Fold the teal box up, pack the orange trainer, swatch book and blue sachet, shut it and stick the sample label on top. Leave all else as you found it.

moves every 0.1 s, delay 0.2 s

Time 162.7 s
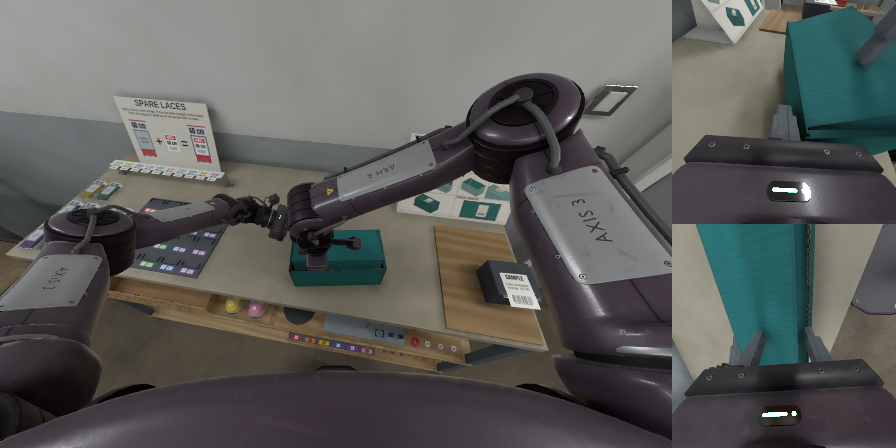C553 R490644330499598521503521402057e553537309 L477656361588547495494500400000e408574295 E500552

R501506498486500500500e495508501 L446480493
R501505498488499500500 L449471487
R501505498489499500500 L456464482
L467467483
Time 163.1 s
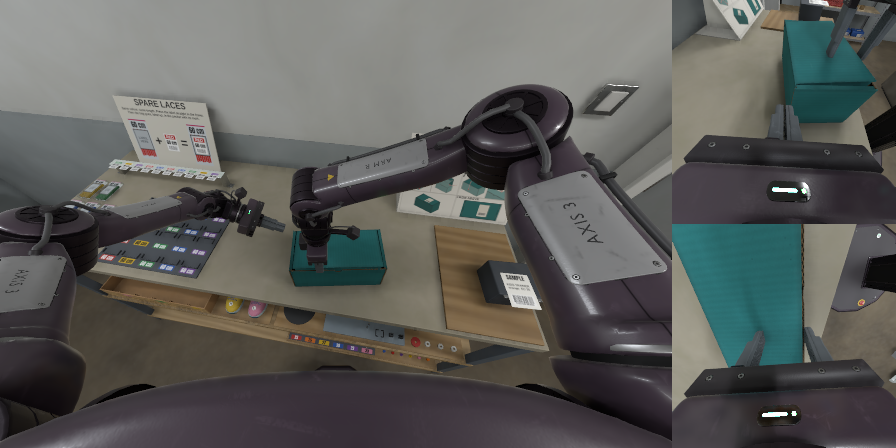C553 R491647329500600500504500400057e553540310 L453647359588547495494500400016e397566289 E500552

R502501499498500500500 L477476487
R502501499 L489487492
hold
hold
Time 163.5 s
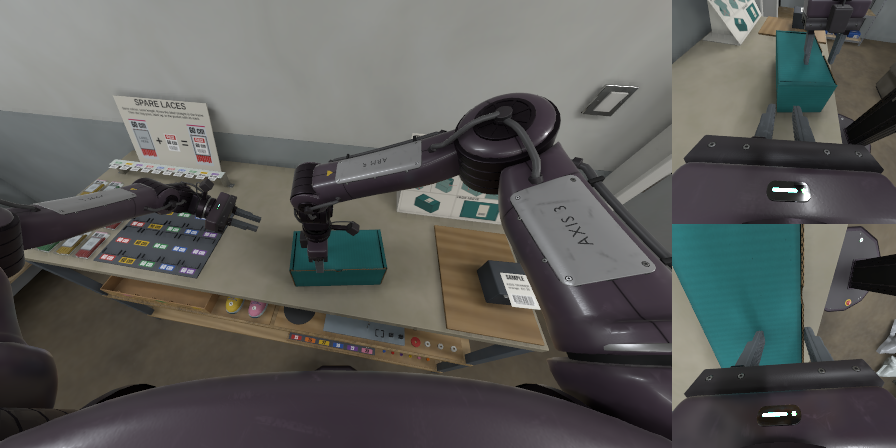C553 R491647329500600495504495400057e552541310 L442636353588547495494500400024e390557283 E500552

hold
hold
hold
R502494499
R502486499
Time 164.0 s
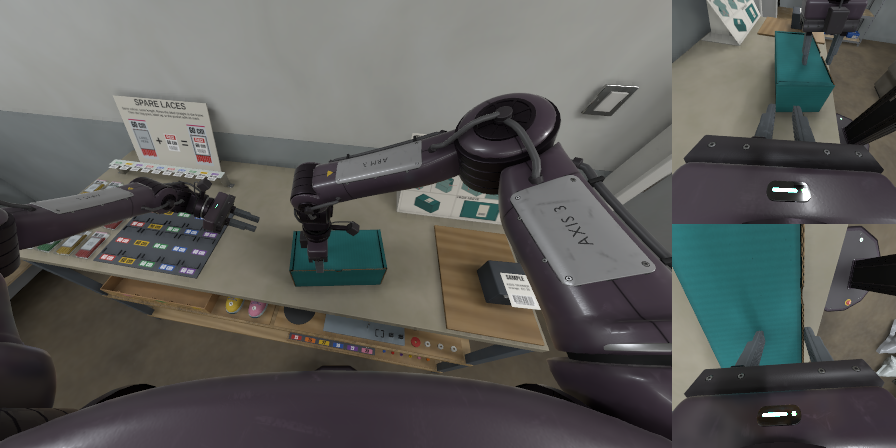C553 R491647329500600495504495400057e552541310 L442636353588547494494500400024e390557283 E500552

R505476500
R511471501500501500507
R526477505
R541486509e529487496
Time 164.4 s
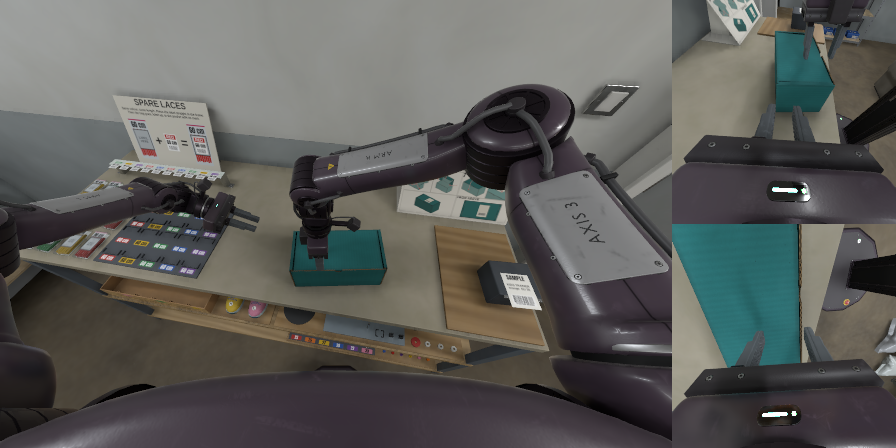C553 R492640329500600495504495400057e556536309 L442636353588546494494500400024e390557283 E500552

R553495512500501500500e536491495
R559500513e540495493
R562503511500501500500e541498491
R563503507e540498488
